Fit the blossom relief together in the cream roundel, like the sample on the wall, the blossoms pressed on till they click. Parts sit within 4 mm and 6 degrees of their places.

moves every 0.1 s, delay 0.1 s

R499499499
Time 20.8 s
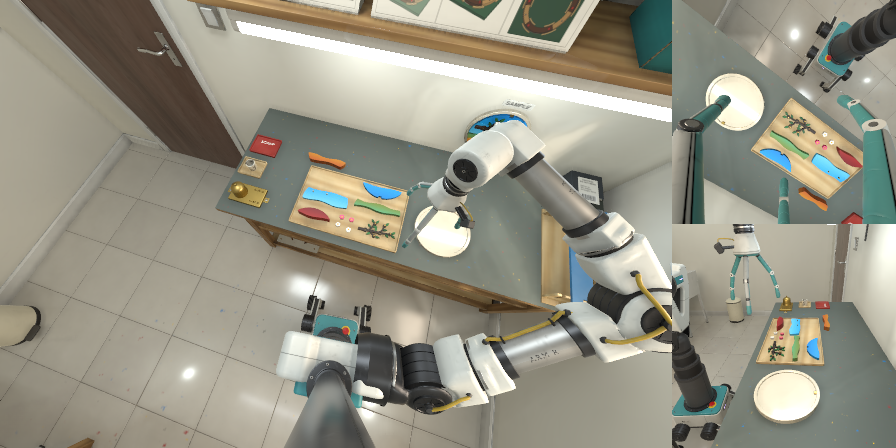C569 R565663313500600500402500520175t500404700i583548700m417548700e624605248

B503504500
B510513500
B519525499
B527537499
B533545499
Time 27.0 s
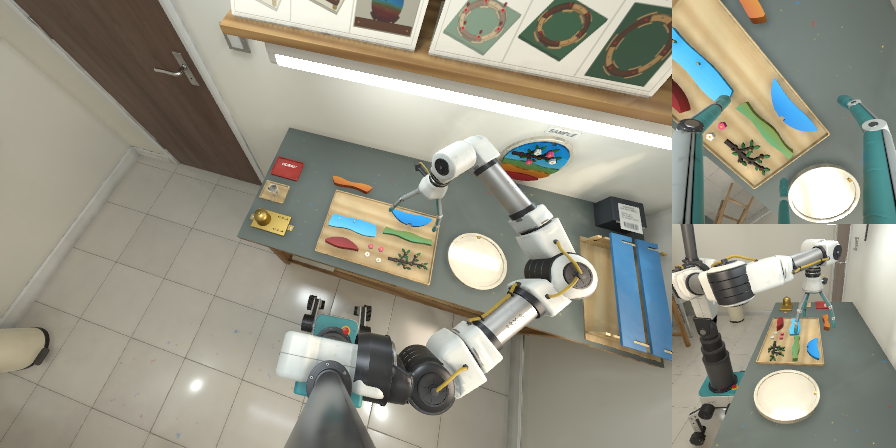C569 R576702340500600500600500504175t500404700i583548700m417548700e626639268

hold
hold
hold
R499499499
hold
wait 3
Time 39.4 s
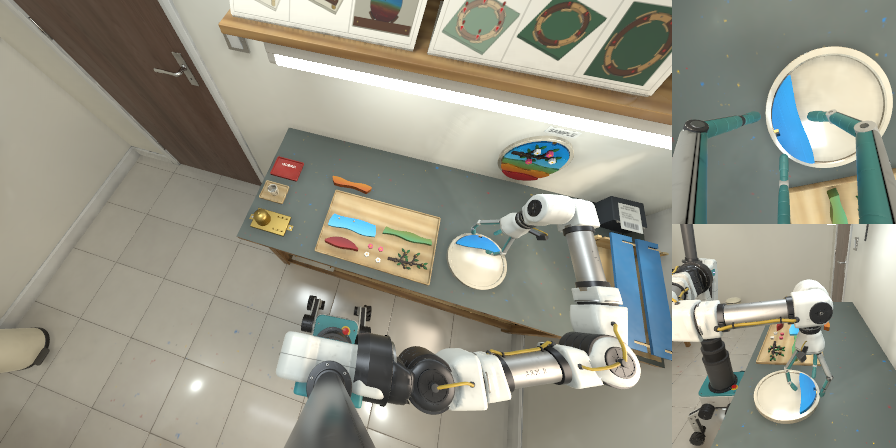C569 R645721315502600504418504443081t500453699i541524700m459523699e641650222

R499498489505447495500
R499500490504451495500
R499502492503461495500
R499503494502471496500
R498503495501482497500
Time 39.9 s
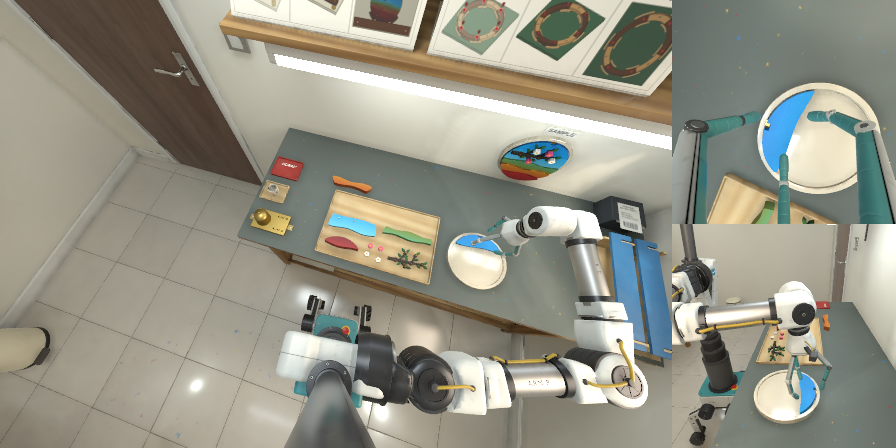C569 R645722313504599511464511408081t500453699i541524700m459523699e641651216

R499503497501490499500
hold
R499501499
hold
hold
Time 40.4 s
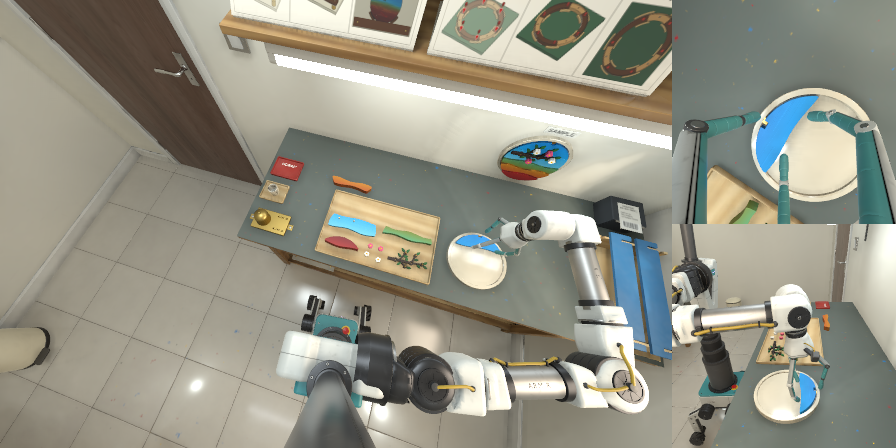C569 R645723312504599512475513404081t500453699i541524700m459523699e641651214

hold
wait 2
R500506499500500499500
R501513499t500503500i498499500m502499500
R501514499t500508500i493496500m507496500
R500509499t500501500i499499500m501499500
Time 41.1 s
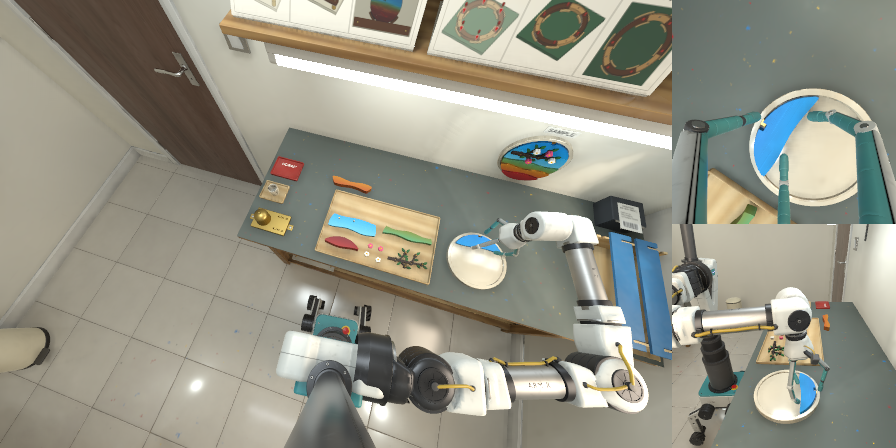C569 R646726312504599512475513404075t500457699i538522700m462522699e641652214

R499503499t500505500i493496499m507496499
Rt500505500i493496499m507496499
hold
Rt500505500i495496500m505496500
Rt500506500i496496500m505496500
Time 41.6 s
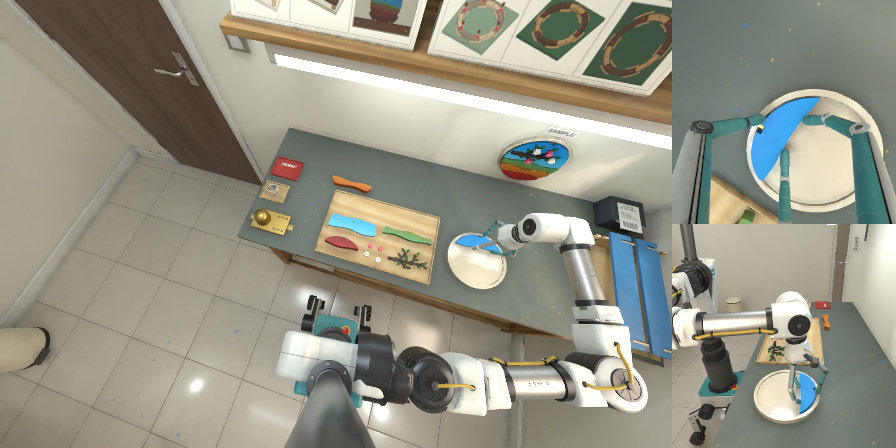C569 R646728312505599512475513404062t500461699i531520699m469520699e642652214

Ri496496500m504496500
Rt500506499
hold
R499497500
R499492500
R498490500498500500500
R498491500495500501500t500505500i496495499m504495499
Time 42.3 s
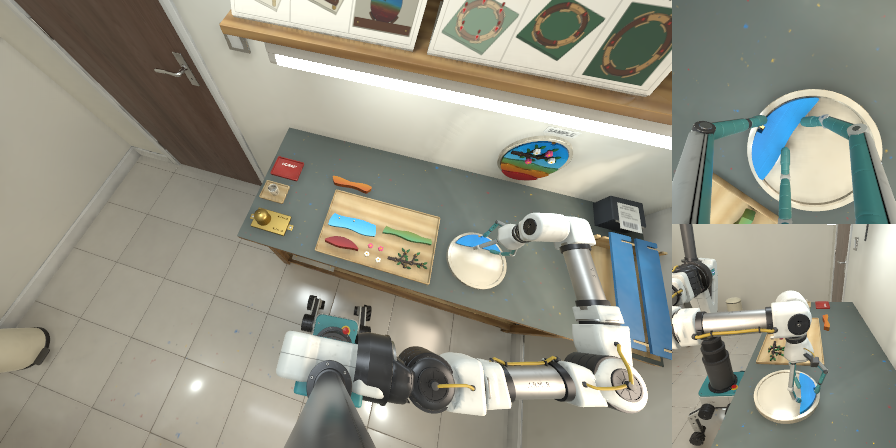C569 R646727312505599512475513404055t500466699i528519699m472519699e642652214

R497493501493500501500t500498501i503500501m497500501
R497496501492500502500i504502501
R497497500493500501500m496502501
R497498500495500501500
hold
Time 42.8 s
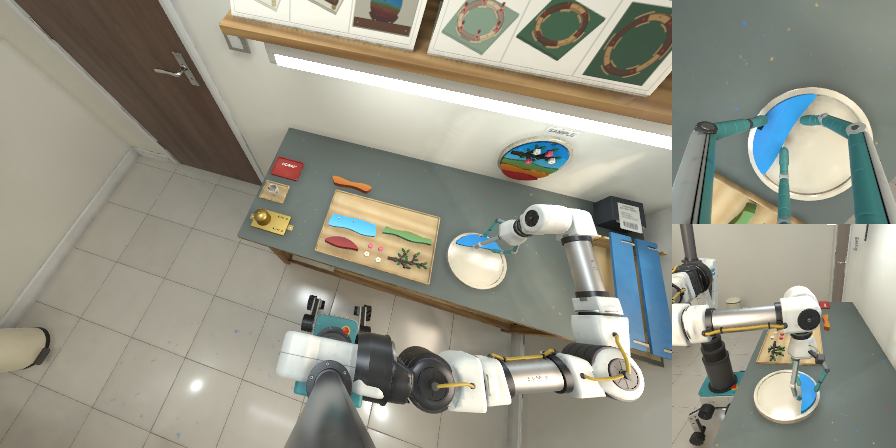C569 R645725312502600504475505403057t500465700i530518700m470517700e641651220

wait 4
R499498499
hold
hold
R499494500500497500500t500498500i502501500m498501500
R498491501500493500500t500492500i507504500m493504500
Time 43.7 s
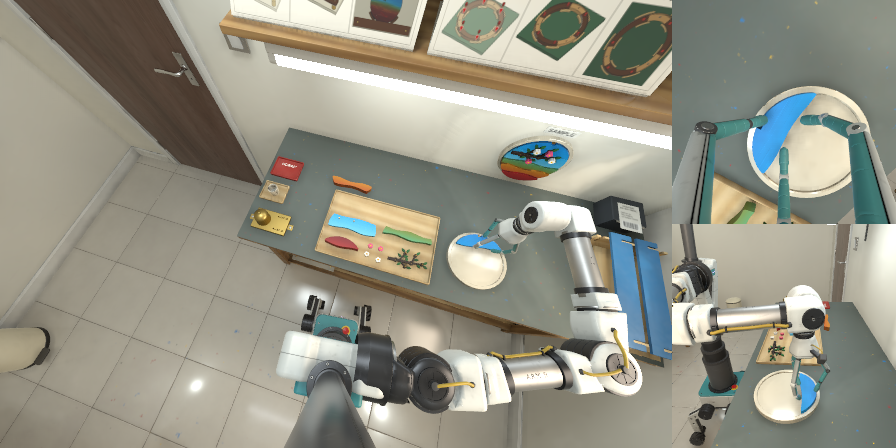C569 R645725312502600502475502403057t500465700i530518700m470517700e641651221

R497490503501484499500
R496494504501475498500
R496497505501467498500
R496499506500462497500
R496499507500460497500
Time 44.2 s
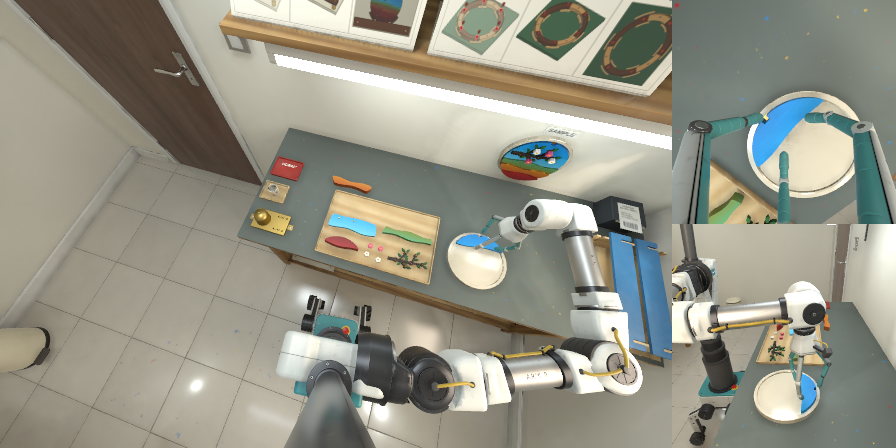C569 R644723314503600503503503400073t500457700i537522700m463521700e641651222

R496499507500460497500
R496499507500460497500
R496499507500461497500
R496499506500467497500
R496498504500474498500
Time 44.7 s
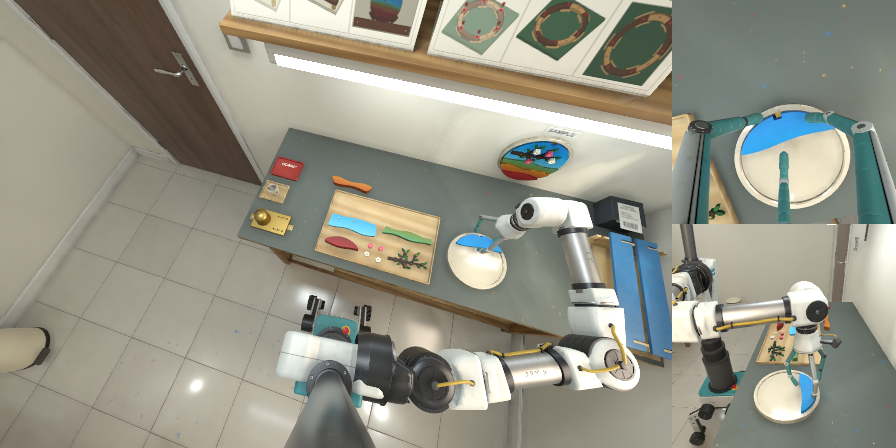C569 R643723317505600505555501417073t500457700i537522700m463521700e641651224

R497498502500483499500
R498498501500489499500
hold
hold
hold
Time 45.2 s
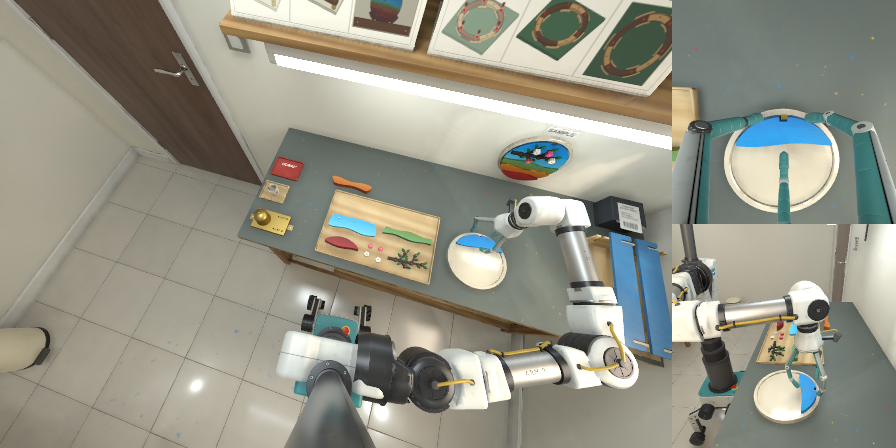C569 R643723318506600506571500429073t500457700i537522700m463521700e641651224

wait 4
R499503499501500500500
R499508499
R499512499
R499512499501500500500t500503500i498498500m503499500
R498509499t500508500i493496500m507496500
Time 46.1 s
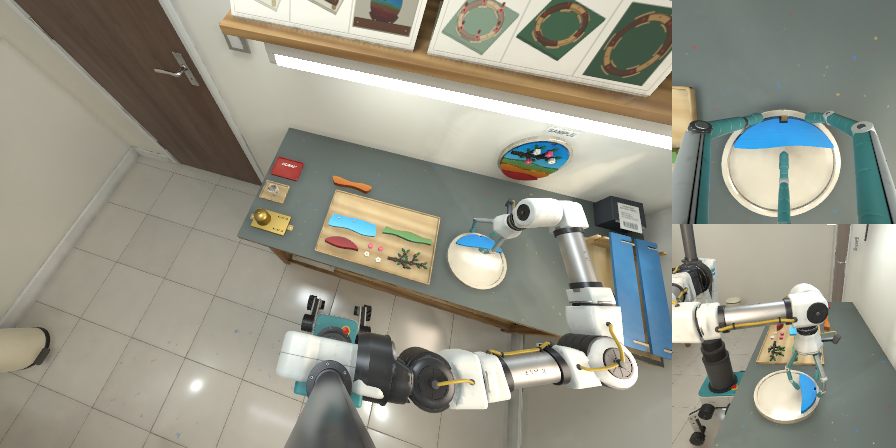C569 R643725318506600506571500430073t500457700i537522700m463521700e641652224

Rt500501500i498499500m502499500
R498502499t500505499i493496499m507496499
Rt500505499i494496499
Ri493496499m507496499
R499499499i494499499m507495499
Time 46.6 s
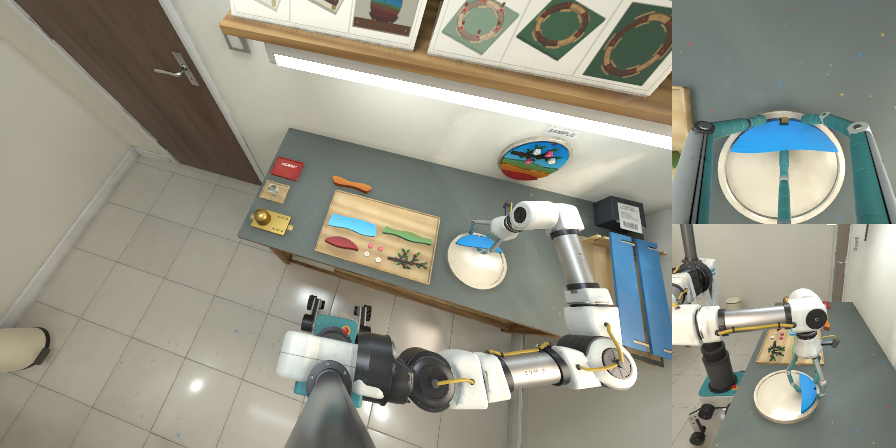C569 R643728318506600507571501430060t500464699i531517699m468519700e641653223

Ri495500499
Rm506495499
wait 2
R499494499499500501500
R499491499498501502500i495501500
R500490499497503503500
R500493499496504503500e499496510
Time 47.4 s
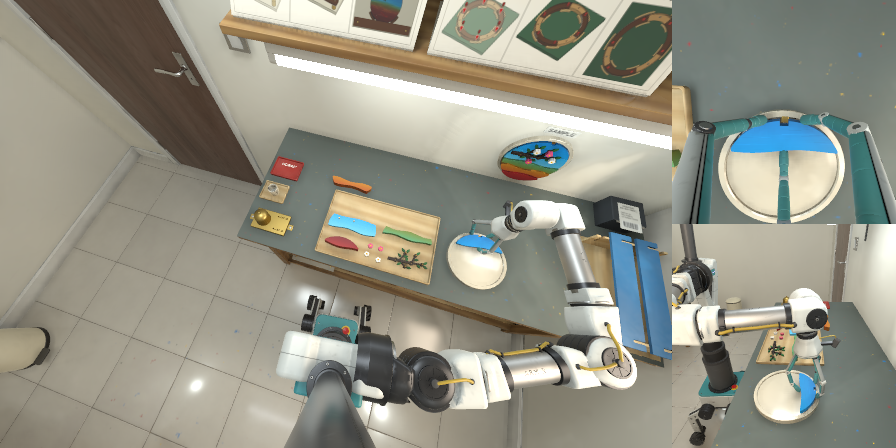C569 R643727318505600506571501430060t500464699i530517699m467519700e641652224

R500496499496504503500
R500497499496503502500
hold
R499498499499501501500
hold
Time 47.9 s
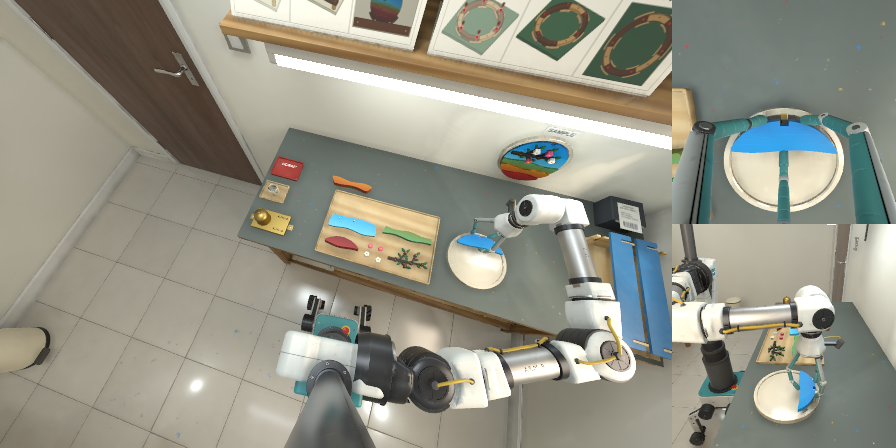C569 R643726317501600501568500427060t500464699i530518700m467519700e641651227

hold
hold
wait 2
R499499500500499500500i496500499m508497499
R499500500499498500500
R499503500
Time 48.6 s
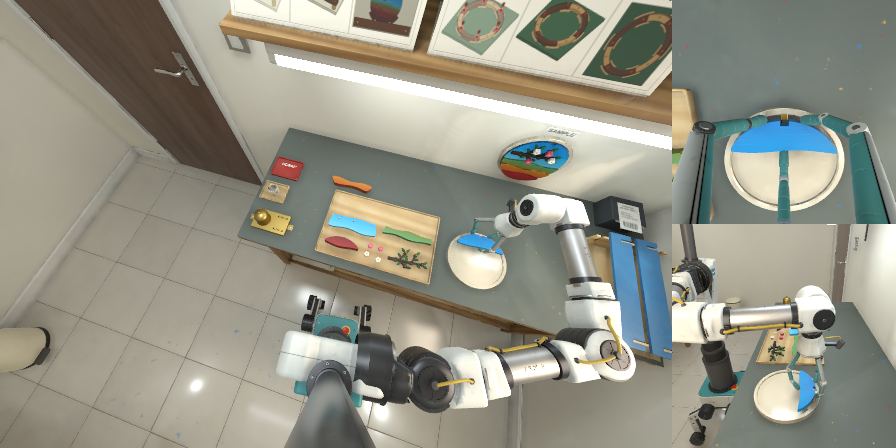C569 R643726317500600501568500427060t500464699i531518699m467520700e641651227

R499505500
R499505500
R500504501
R499502501
Rt500502500m505496499
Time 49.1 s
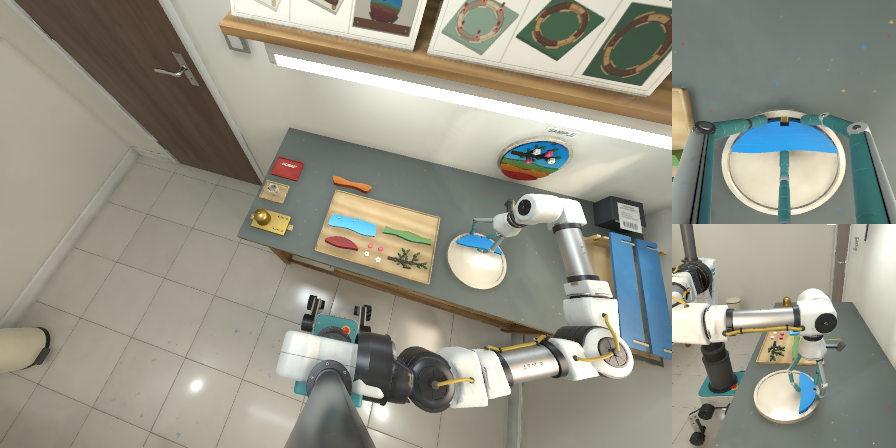C569 R643728318500600500569500428060t500464699i531518699m467520700e641652228

Rt500501500i499500500m502499500
Rt500499500i501500500m500501500
R499498499t500499500i502501500m499501500
Rt500498500m499501500
Rt500497500i502502500m498501500
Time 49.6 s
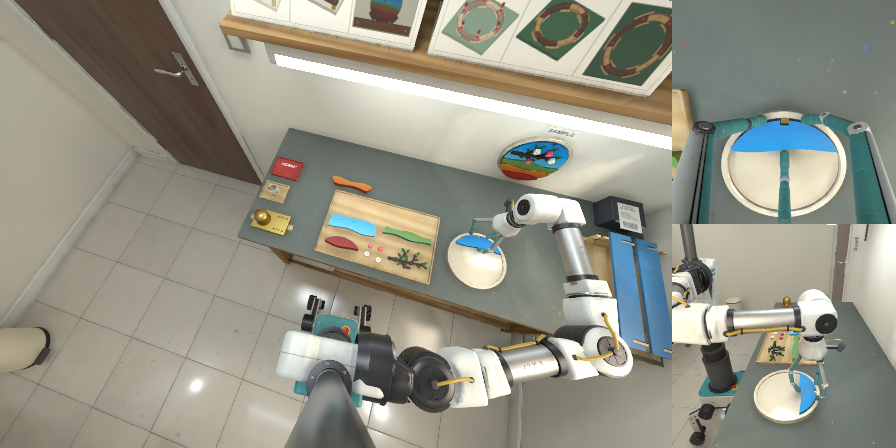C569 R643728318500600500569500428063t500463699i532518699m466521700e641652228

Rt500497500i502502500
Ri503502500m499500500
Rt500498500
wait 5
R498489499t500494500i505503500m495502499
R494479500500501500500t500491500i508504500m492504499
R480471502500504500500
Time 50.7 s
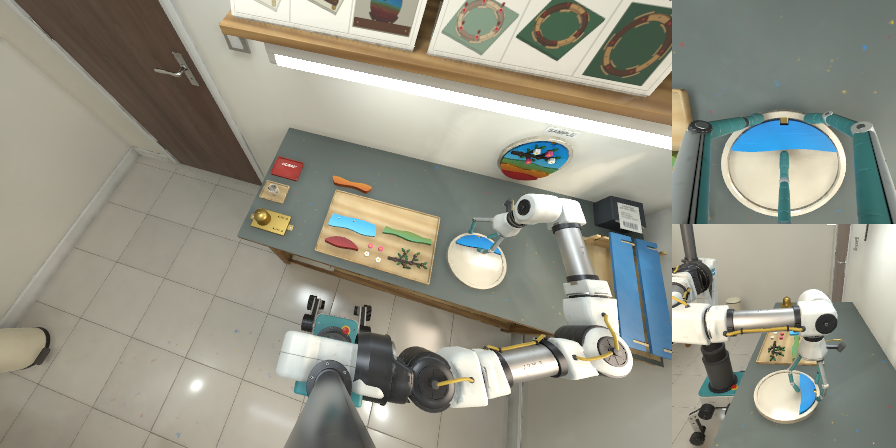C569 R643728318500600500569500427073t500457699i537521699m463522700e641652228

R464471503500509500500
R444477506500514500500
R431484507500518500500
R422490508500519500500e496497523
R420495508500520500500e494495528
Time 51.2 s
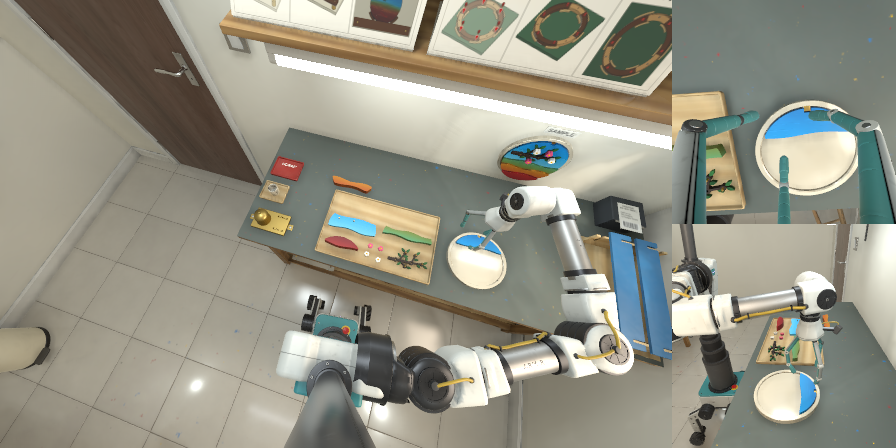C569 R629719320500600500559500419087t500450699i543525699m457525699e640650232

R419497508500521500500
R419498508500521500500
R418499508500522501500
R418499508500521501500
R418499508500521501500e480497549
